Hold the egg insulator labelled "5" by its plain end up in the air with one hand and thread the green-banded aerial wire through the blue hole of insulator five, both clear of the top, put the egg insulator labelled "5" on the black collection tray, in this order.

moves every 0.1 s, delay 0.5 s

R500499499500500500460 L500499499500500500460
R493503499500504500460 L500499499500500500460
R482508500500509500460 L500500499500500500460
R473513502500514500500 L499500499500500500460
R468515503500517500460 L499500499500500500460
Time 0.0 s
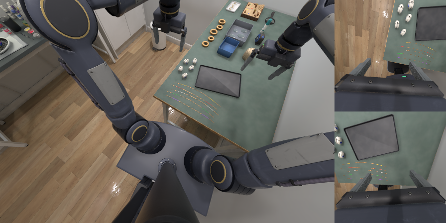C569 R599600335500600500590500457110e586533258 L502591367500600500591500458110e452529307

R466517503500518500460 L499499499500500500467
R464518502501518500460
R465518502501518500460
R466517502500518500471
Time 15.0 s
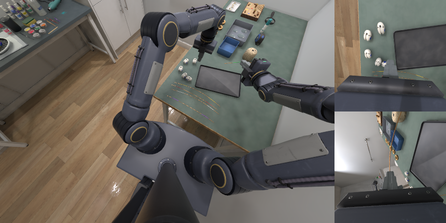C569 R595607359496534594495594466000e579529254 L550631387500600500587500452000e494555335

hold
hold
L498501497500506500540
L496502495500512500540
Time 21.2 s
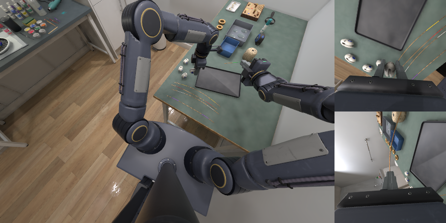C569 R595607359496534594495594466000e579529254 L544637371500600500507500400028e482548333

L506485496500482500500
L506485497501481500500
L507485496500481500500
L506486496500481500500
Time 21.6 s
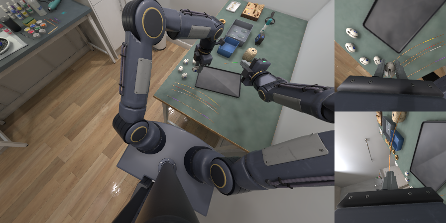C569 R595607359496534594495594466000e579529254 L546631370500600500534500406028e484546330

L507486496500482500500
L508486496500481500500
L509487496500481500500
L509488495500481500500
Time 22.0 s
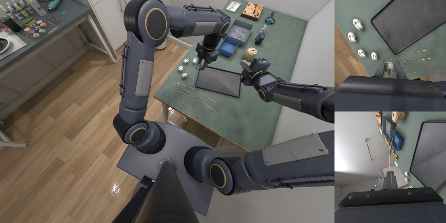C569 R595607359496534594495594466000e579529254 L549625368500600500559500419028e486544327

L509488495501482500500
L511488496501481500500
L511490496500481500500
L512490496500481500500
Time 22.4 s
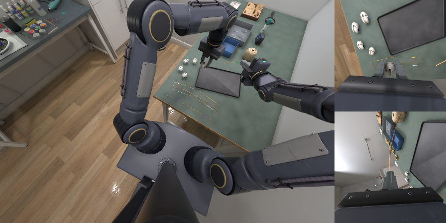C569 R595607359496534594495594466000e579529254 L552620367500600500577500436028e489543325

L512491496500482500500
L513493496500482500500
L514494496500481499500
L513495496500483499500
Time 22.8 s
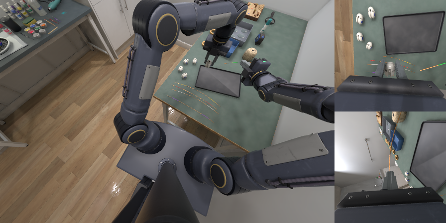C569 R595608359496534594495594466000e579529255 L558615365500600500593500463028e494543322

L510497497500486500500
L506499498500490500500
hold
L500499499
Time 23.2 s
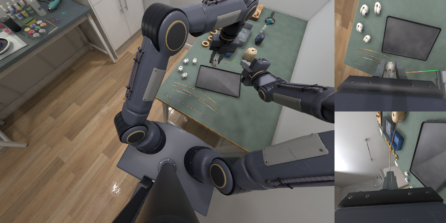C569 R595608359496534594495594466000e579529255 L563612364500600500599500490028e499545320

hold
hold
R497500499
R496500498
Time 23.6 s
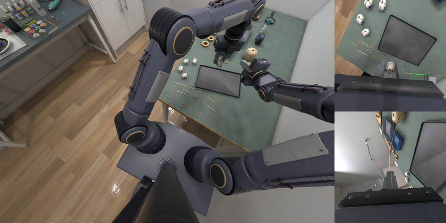C569 R595608359496534594495594466000e578529255 L567612363500600500600500504028e502546319

R494500498
R494499499
R492500499500500501500
R489501499
R484501498500501503500
R479502497500501504500
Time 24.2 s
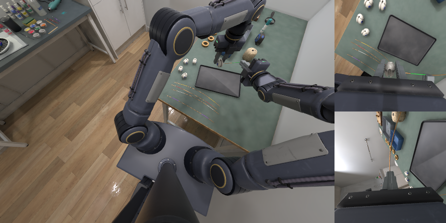C569 R594608359496534594495594466000e578529254 L567612363500600500600500504028e502546319

R474502497500500503500
R469502498500499502500
R470500498
R474500498
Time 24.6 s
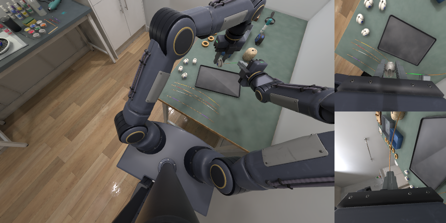C569 R590608359495534594494594466000e577529254 L567612363500600500600500504028e502546319

R484499498
hold
R499499499500499500500
hold
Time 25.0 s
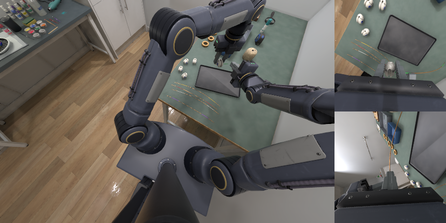C569 R579609358494534594489593466000e573528254 L567612363500600500600500504028e502546319

hold
hold
hold
hold
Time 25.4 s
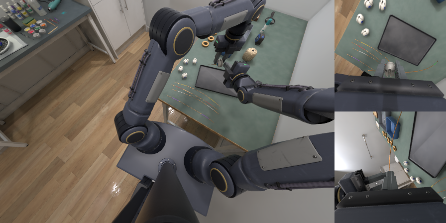C569 R574609358494534594489593466000e572528254 L567612363500600500600500504028e502546319

hold
hold
hold
hold
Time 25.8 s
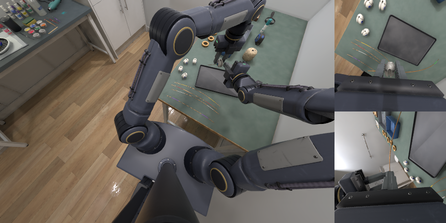C569 R574609358493534594490593465000e572528254 L567612363500600500600500504028e502546319

hold
hold
hold
hold
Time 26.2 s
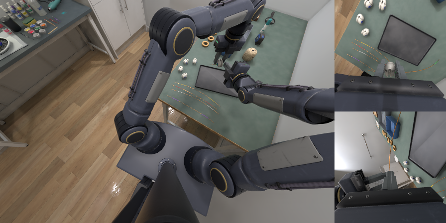C569 R574609358493534594490593465000e572528254 L567612363500600500600500504028e502546319

hold
hold
hold
hold
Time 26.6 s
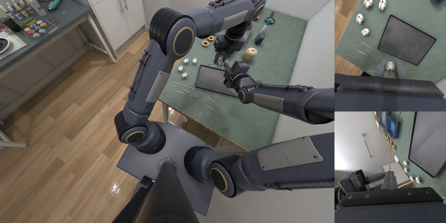C569 R574609358493534594490593465000e572528254 L567612363500600500600500504028e502546319

hold
hold
hold
hold
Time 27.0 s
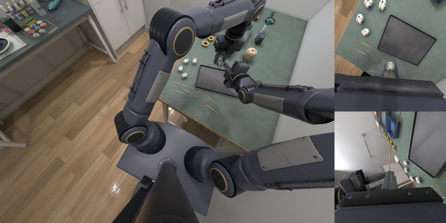C569 R574609358493534594490593465000e572528254 L567612363500600500600500504028e502546319

hold
hold
hold
hold
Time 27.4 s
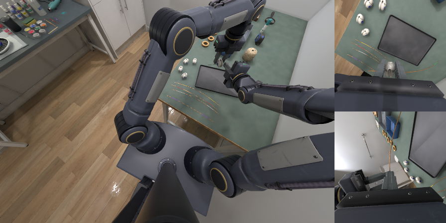C569 R574609358493534594490593465000e572528254 L567612363500600500600500504028e502546319

hold
hold
R499515504e493505522 L499515504
R500532509e490512543 L499532509
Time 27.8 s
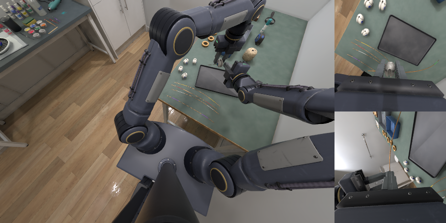C569 R574609358493534594490593465000e572528254 L567612363500600500600500504028e502546319

R499546512 L499546512
R500550511 L499550511e506517516
R499552510 L499552510
R499550509e496537553 L499550509
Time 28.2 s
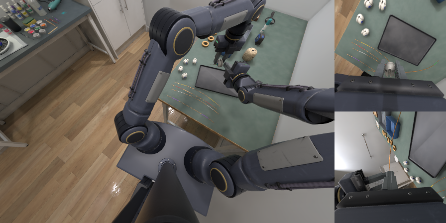C569 R574610358493534594490593466000e571528257 L567612363500600500600500504028e502547320

R499545506e496535544 L499544506
R499533504 L499532504
R499518501 L499517502
L499506500
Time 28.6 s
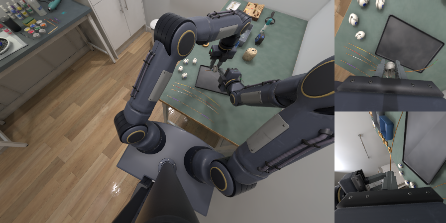C569 R574629363493534594490593465000e569539281 L567632368500600499600500504028e505553326

hold
hold
R500500499500500500524
hold
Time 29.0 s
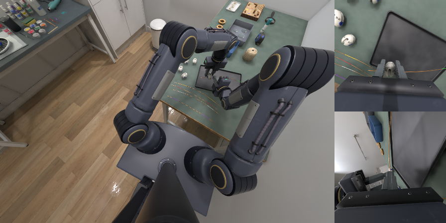C570 R573648363493534594489593465000e567552292 L566650368500600500600500504028e506561327

hold
hold
hold
hold
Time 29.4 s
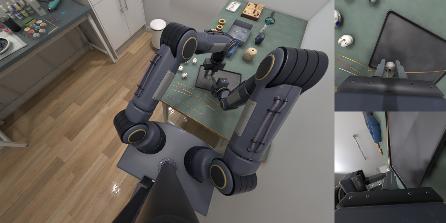C569 R574647366493534594490593465000e568551294 L567649371500600500600500504028e508559329

R500498498 L500500499
R503494491 L500508499
R508488484 L501518500
R520478482 L503523500
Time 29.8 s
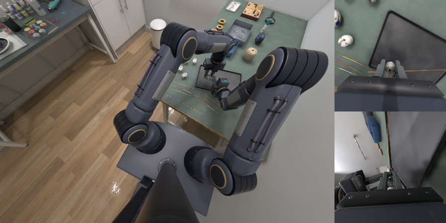C569 R574647366493534594489593466024e568551294 L567649371500600500600500504028e508559329

R531471483e518477469 L505522500
R537467486 L504516499
R533468490 L502509499
R522479495 L500504500
